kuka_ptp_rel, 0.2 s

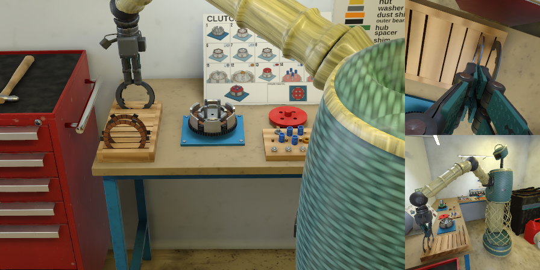R joints 114 18 -34 59 28 -60 -64, 843 -691 142, -1 1 -100, 32 -95 -1, 2. Torso joints 725. Base. Camera 103 688 895, 30 -80 -53, -94 -34 -3

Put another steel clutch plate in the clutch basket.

PTP_REL {A1 3.99, A2 -1.77, A3 -1.56, A4 4.71, A5 -0.09, A6 2.76, A7 -1.47}
GRIP(0.0)
SET_torso({t1 0.9})
